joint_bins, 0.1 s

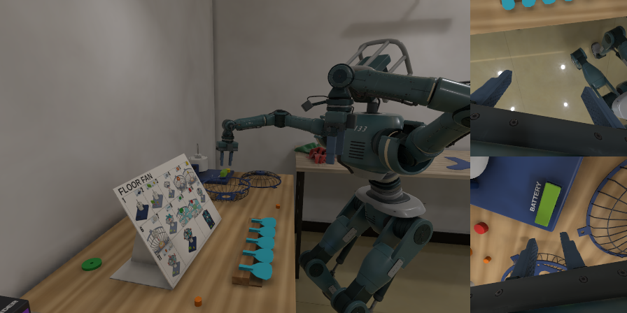R joints 105 65 -112 72 -81 79 -92, 513 -492 115, 9 2 -100, -99 -12 -9, 36. L joints 150 57 -123 105 -56 101 -2, 380 291 330, 0 -1 -100, -71 -71 0, 110. Torso joints 300. Base. Camera 837 956 507, -24 -94 -23, -97 25 0

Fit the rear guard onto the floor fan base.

137 129 120 136 135 124 100 84 128 128 128 127 128 129 128 255 127 128 128 128
